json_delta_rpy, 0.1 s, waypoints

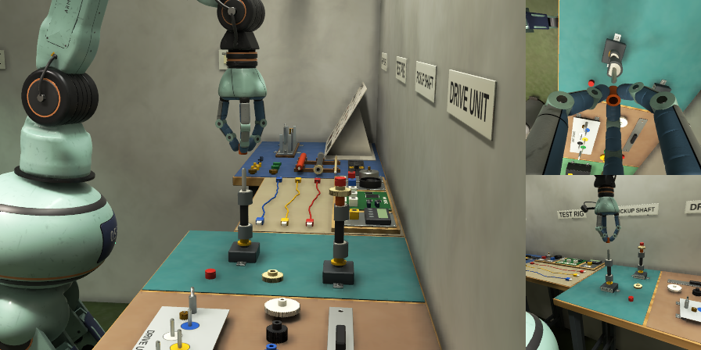R 351 -148 1035, 0 -1 -100, 89 -45 0, 11, tips 0 -14 146, 12 6 146, -12 7 146. Base. Camera 292 -1378 1230, 8 98 -20, 100 -8 0

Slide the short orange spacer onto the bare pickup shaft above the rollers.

{"arm": {"position": {"x": 0.6, "y": -0.9, "z": -15.5}, "rotation": {"roll": 0.0, "pitch": 0.2, "yaw": 0.0}, "grip": 0.00, "thumb": {"thumb_x": 0.0, "thumb_y": 10.3, "thumb_z": -5.2}, "index": {"index_x": -14.2, "index_y": -7.4, "index_z": -8.3}, "middle": {"middle_x": 13.1, "middle_y": -7.4, "middle_z": -8.0}}, "base": {"forward": -0.1, "left": -0.1, "turn_left": 0.0}}
